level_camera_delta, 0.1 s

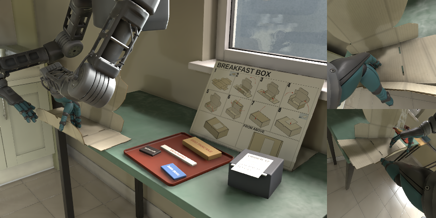R -627 510 1343, -11 99 5, 92 12 -36, 30, tips 56 104 74, 27 144 97, 4 153 102, -18 145 97. L -362 497 1212, -9 96 -25, -29 -26 -92, 96, tips 15 12 123, 21 -104 125, 5 -105 125, -13 -107 122. Base. Camera 1330, 0 33 94, 100 0 0

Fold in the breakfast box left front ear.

R500500500500500500501i500500500m501500500r500499501 L506503499499488500500t500500501i500498500m499497500r500500500 B500500500
